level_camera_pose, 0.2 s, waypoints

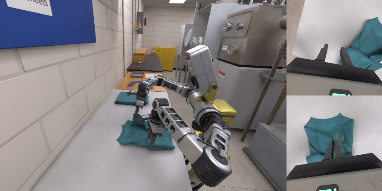R -31 500 809, -21 98 -2, -6 0 100, 6. L 54 480 515, -17 99 -3, -17 0 99, 40. Base. Camera 1501, 2 41 91, 100 -4 0
R492625452479598498494500600006 L513620379483599497483500599040 B500500500

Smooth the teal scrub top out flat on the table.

R493622460479598500502500600007 L514620379
